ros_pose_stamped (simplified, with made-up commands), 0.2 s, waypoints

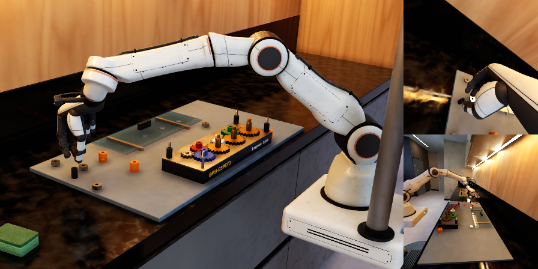R 730 401 90, -1 -1 -100, 94 -34 0, 24, tips 21 44 176, 34 89 178, 9 90 178, -14 58 94, -30 56 85. Base. Camera -362 1471 736, 50 -79 -36, -83 -55 5
pose: {position: {x: 0.7304, y: 0.4013, z: 0.0898}, orientation: {x: 0.819, y: 0.574, z: -0.005, w: 0.001}}
gripper: {position: 0.0238}
thumb: {thumb_x: 0.0212, thumb_y: 0.0441, thumb_z: 0.1764}
index: {index_x: 0.0338, index_y: 0.0888, index_z: 0.1780}
middle: {middle_x: 0.0094, middle_y: 0.0896, middle_z: 0.1781}
ring: {ring_x: -0.0138, ring_y: 0.0575, ring_z: 0.0940}
little: {little_x: -0.0300, little_y: 0.0557, little_z: 0.0846}
base: {forward: 0.0000, left: 0.0000, turn_left: 0.000}

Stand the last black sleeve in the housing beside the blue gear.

pose: {position: {x: 0.7310, y: 0.4011, z: 0.0897}, orientation: {x: 0.819, y: 0.573, z: 0.000, w: 0.001}}
gripper: {position: 0.0235}
thumb: {thumb_x: 0.0213, thumb_y: 0.0444, thumb_z: 0.1764}
index: {index_x: 0.0338, index_y: 0.0892, index_z: 0.1781}
middle: {middle_x: 0.0094, middle_y: 0.0897, middle_z: 0.1781}
ring: {ring_x: -0.0138, ring_y: 0.0578, ring_z: 0.0939}
little: {little_x: -0.0302, little_y: 0.0562, little_z: 0.0840}
base: {forward: 0.0000, left: -0.0001, turn_left: 0.000}
